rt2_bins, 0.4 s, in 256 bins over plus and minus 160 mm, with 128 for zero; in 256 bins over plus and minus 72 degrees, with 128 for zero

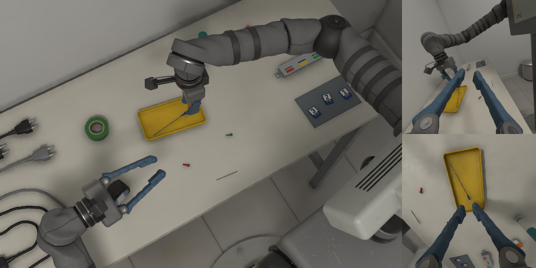R 537 14 60, -1 -5 -100, 96 -27 0, 18. L 410 211 180, 0 -100 -1, -86 0 -51, 22. Camera 38 414 1388, 29 -26 -92, -59 -80 4

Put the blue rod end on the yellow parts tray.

0 86 112 174 128 128 128 217 128 128 128 128 128 128 210
